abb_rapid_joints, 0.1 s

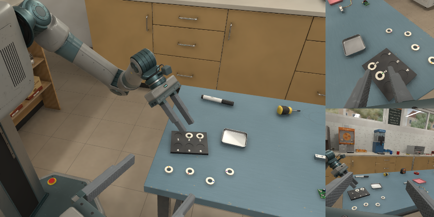R joints 37 45 -10 97 -63 63 -44, 666 -253 267, 37 93 -7, 92 -38 -7, 128. L joints 33 23 -25 124 -151 95 20, 655 148 56, 65 -25 -72, -37 -93 0, 40. Torso joints 672. Camera 755 -550 687, -20 76 -62, 97 25 0
T_ROB_R: MoveAbsJ [37.3,45.5,-10.2,97.4,-62.8,62.8,-43.9], vmax, fine, tool0;
T_ROB_R: g_MoveTo 128.0;
T_ROB_L: MoveAbsJ [32.6,23.0,-25.4,123.8,-151.3,95.5,20.5], vmax, fine, tool0;
T_ROB_L: g_MoveTo 39.7;
Set_torso [672.5];

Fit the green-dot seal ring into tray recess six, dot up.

T_ROB_L: MoveAbsJ [32.3,22.9,-25.6,123.0,-151.7,94.6,20.2], vmax, fine, tool0;
